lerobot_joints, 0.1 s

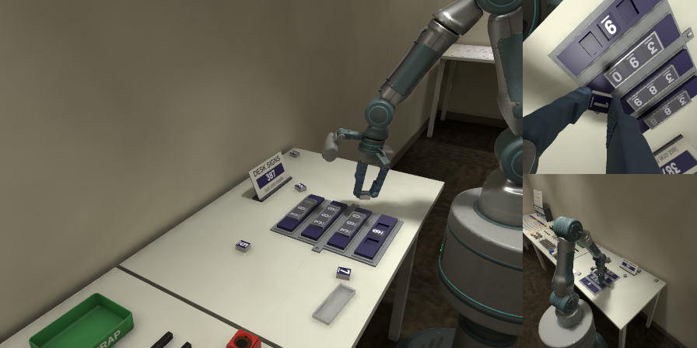R joints -19 14 135 4 23 68, 400 139 84, 11 7 -99, 79 60 13, 30. Torso joints 75. Base. Camera -28 1178 678, 54 -72 -44, -80 -60 -1
{"j1.pos": -19.5, "j2.pos": 14.4, "j3.pos": 135.3, "j4.pos": 4.5, "j5.pos": 23.1, "j6.pos": 68.1, "grip.pos": 34, "t1.pos": 75.0, "forward.pos": 0.0, "left.pos": 0.0, "turn_left.pos": 0.0}

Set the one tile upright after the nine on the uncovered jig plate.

{"j1.pos": -26.3, "j2.pos": 12.7, "j3.pos": 140.4, "j4.pos": -3.9, "j5.pos": 19.7, "j6.pos": 99.6, "grip.pos": 23, "t1.pos": 75.0, "forward.pos": 0.0, "left.pos": -0.3, "turn_left.pos": 0.0}
